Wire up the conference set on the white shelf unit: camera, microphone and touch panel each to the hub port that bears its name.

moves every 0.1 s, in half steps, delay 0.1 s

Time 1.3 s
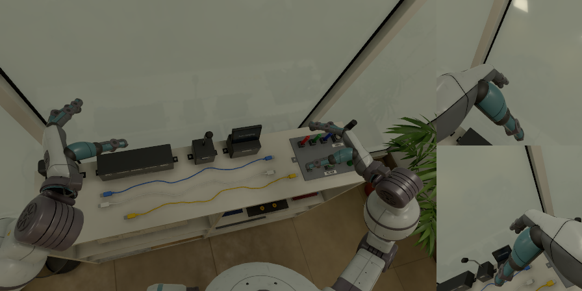C564 R600686340418554520523498597119t521486652i530630654m506630655e685758269 L448654329547546575580514442119t521513652i530370654m506370654e368707225

hold
R500498500 L500496500
R500490500e510482490 L500490498e500490498
R500480498e518466481 L500480498e500482498
R501470496e518458479 L501470496e501472496
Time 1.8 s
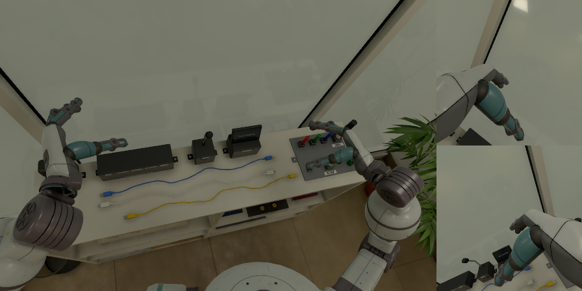C564 R600684340418554520523498597119t521486652i530630654m506630655e685757268 L448652329547546575580514441119t521513652i530370654m506370654e368705225

R500464498e514454480 L500464498e499462492
R500456500e513446482 L500458500e500452488
R500450500e513440484 L498450500500500500500e498442486
R500444500e512434488 L500444498e499432482
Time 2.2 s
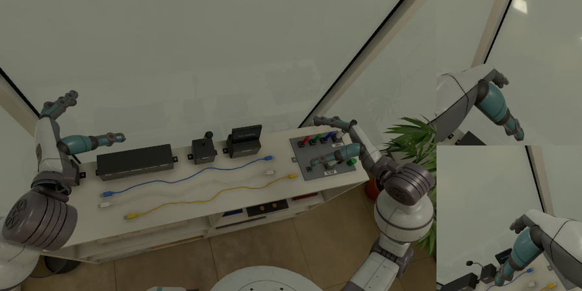C564 R600676340418554520523498597119t521486652i530630654m506630655e689746264 L448644328547546575580514441119t521513652i530370654m506370654e368697224

R500442498502500500500e512436492 L500442498e499432482
R500452498e508448491 L500452498e500446486
R502462500e504458491 L500462500e499458492
R500462502e504456491 L500462502e499456492
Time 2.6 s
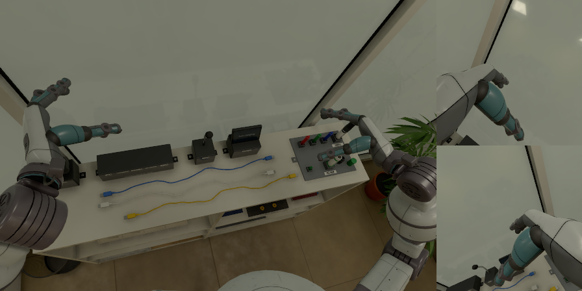C564 R600665339418553521523498597119t521486652i530630654m506630655e691733262 L448632328547546575580514441119t521513652i530370654m506370654e368683220

R500456502e503450492 L500456502502500500500e500452490
R500454498e503448492 L500454500e500448488
R500452498e503448492 L500454498e500446488
R500452500e503448492 L500452498e500444488
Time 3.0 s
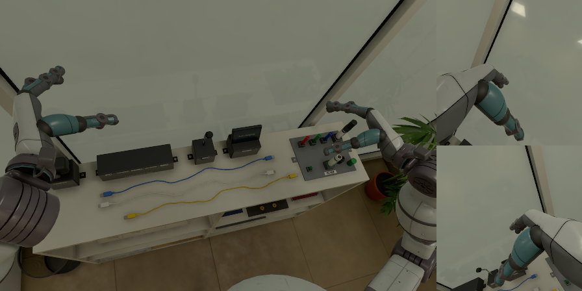C564 R600656339418553521523498597119t521486652i530630654m506630655e692723261 L448623328547545576580514442119t521513652i530370654m506370654e368673217

R500454500e504450491 L500454498e500448490
R500456500e504450491 L500454498e500448490
R500456498e502452490 L500456498e500448488
R500454498e502450490 L500456498e500446486
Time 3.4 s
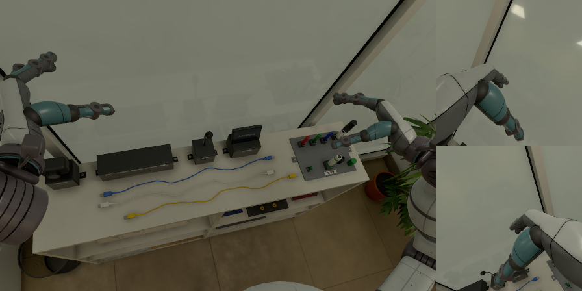C564 R600646339418553521523498597119t521486652i530630654m506630655e692712259 L448613328547545576580514442119t521513652i530370654m506370654e368661215

R500452498e502448488 L498452498e501444484
R500452498e502448488 L500452498e501440482
R500454500502500500500e502450488 L500454498e502440480
R500458500e500454488 L500460500e502444480
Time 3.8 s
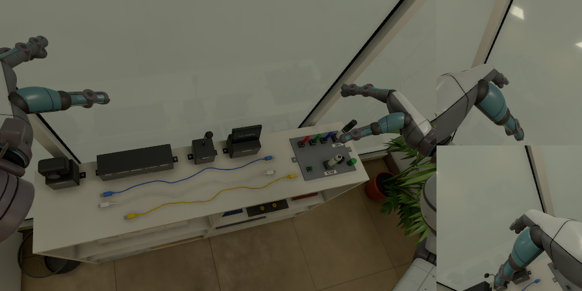C564 R600635339418553521523497597119t521486652i530630654m506630655e693701257 L448603327547545576580514441119t521513652i530370654m506370654e368649212

R500460498e500454486 L500460498e500444478
R500458498e498454486 L498458498502500500500e500442476
R500458498e499452484 L498458498e501436472
R500458500e499450484 L500458498e504426468
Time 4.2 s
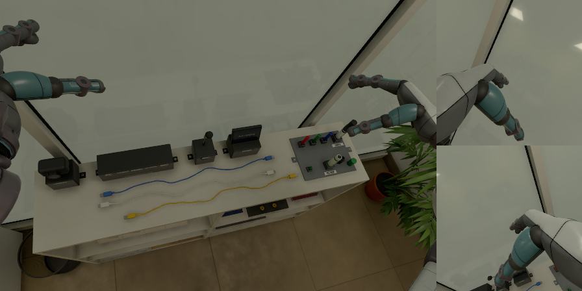C564 R600627339418553521523497597119t521486652i530630654m506630655e693691254 L448594327547545576580515441119t521513652i530370654m506370654e369637207

R500460500e499450482 L500460500e504422466
R502464500e497452481 L500462500e505418462
R502466502e496454479 L500466502498500500500e507416463
R499478504498502500500e494460475 L501476504e507418463
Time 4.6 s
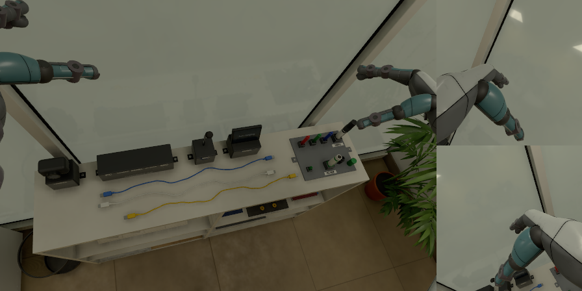C564 R600618339418553521523497597119t521486652i530630654m506630655e692681251 L448586327547545576580515441119t521513652i530370654m506370654e369621199

R499488504e496468477 L501486506e507432471
R499500506e497484485 L499498508498498500500e505458485
R501510506498500500500e499498496 L499510508e502484498
Re500498502
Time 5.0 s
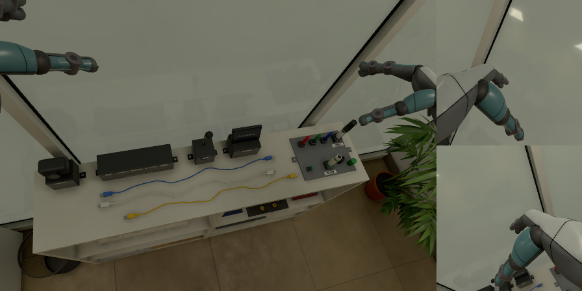C564 R600617340418553521523498597119t521486652i530630654m506630655e691675246 L448585328547546575580514442119t521513652i530370654m506370654e371606193

hold
L501492496
R499494496
R499496496500500500500
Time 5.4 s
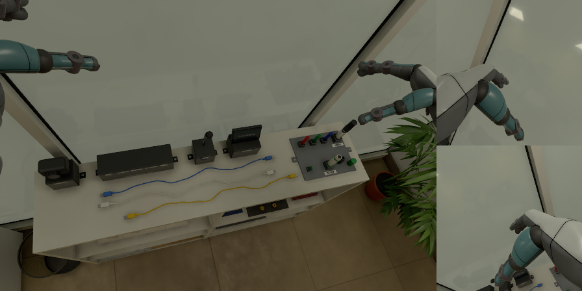C564 R600617340418553520523498597119t521486652i530630654m506630655e691675246 L448585329547546575580514442119t521513652i530370654m506370654e371606194

Li498500500m500515500
Li495500500m500548488
Li493500499m502569459
Li494500499m503555442
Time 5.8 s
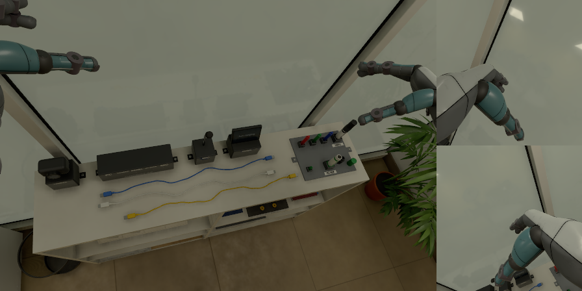C564 R600617340418553520523499597119t521486652i530630654m506630655e691675246 L448585329547546575580514442105t521514652i526371653m506405648e371606194

Lm503526454
hold
R500498500 Lm500501494
Lm500500498
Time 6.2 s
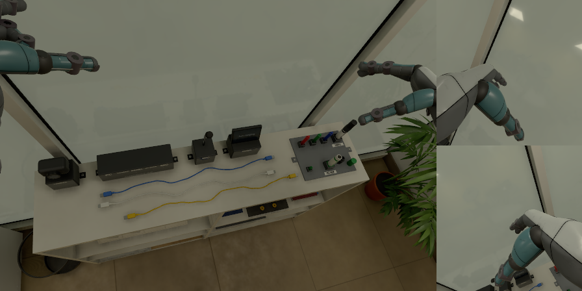C564 R600617340418553520523499597119t521486652i530630654m506630655e691675246 L448584329547546576580514442085t521514652i522371653m509446594e371606194

hold
Rm500499500
Ri497500500m500482500 L500498500
Ri494500500m500450485
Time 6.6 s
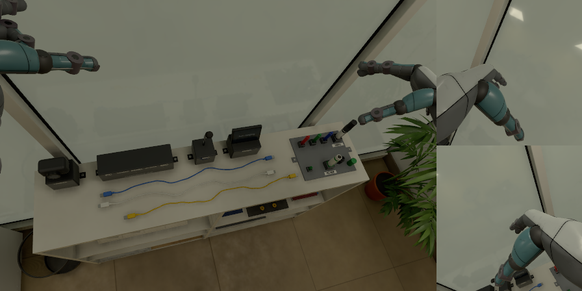C564 R600617340418553520523499597119t521486652i530630654m506629655e691675246 L448585329547546576580514442085t521514652i522371653m509446593e371606194

Ri493500499m502434457
Ri495500499m503448443
Rm503476456
hold
